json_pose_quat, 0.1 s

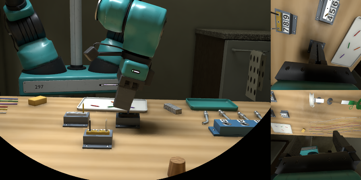R 643 -309 1145, 0 0 -100, 0 -100 0, 94. L 719 45 874, -4 -26 -97, -99 15 0, 2. Camera 1346 -107 1067, -93 27 -24, 27 96 3
{"right": {"position": [0.643, -0.309, 1.145], "rotation": [0.000, -1.000, 0.000, 0.000], "gripper": 0.094}, "left": {"position": [0.719, 0.045, 0.874], "rotation": [0.098, 0.645, -0.753, 0.085], "gripper": 0.002}}

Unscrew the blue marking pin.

{"left": {"position": [0.723, 0.046, 0.874], "rotation": [0.081, 0.772, -0.622, 0.102], "gripper": 0.000}}
